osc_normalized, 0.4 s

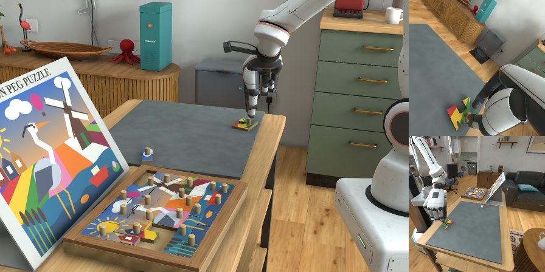R 350 -446 824, 1 1 -100, 1 -100 -1, 4, tips 21 48 177, 22 84 178, 8 62 105, -14 57 94, -30 55 85. Base. Camera 555 983 1301, -5 -93 -37, -100 4 3

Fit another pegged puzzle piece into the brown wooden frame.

[-0.001, 0.001, -0.008, 0.001, 0.008, -0.011, 0.95, 0.000, 0.000, 0.000, 0.000, 0.000, 0.000, 0.000, 0.000, 0.000, 0.000, 0.000, 0.000, 0.000, 0.000, 0.000, 0.000, 0.000, 0.000]
